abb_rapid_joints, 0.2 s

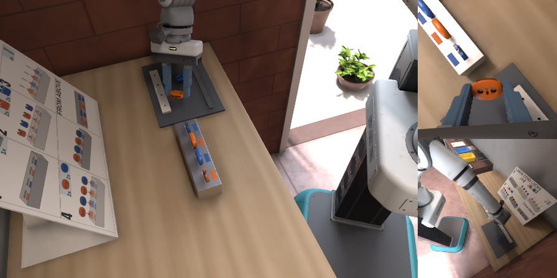R joints 106 47 88 28 58 -122, -20 -576 100, 42 3 -91, -3 -100 -5, 37. Torso joints 501. Base. Camera 542 -318 664, -60 -20 -78, -26 97 -5
MoveAbsJ [106.5,47.0,87.8,27.5,57.6,-121.7], vmax, fine, tool0;
g_MoveTo 37.1;
Set_torso [500.9];
Set_base [0.0,0.0,0.0];

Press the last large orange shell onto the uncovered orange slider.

MoveAbsJ [108.5,45.5,90.9,36.2,59.9,-111.6], vmax, fine, tool0;
g_MoveTo 29.2;
Set_base [0.3,0.0,0.0];
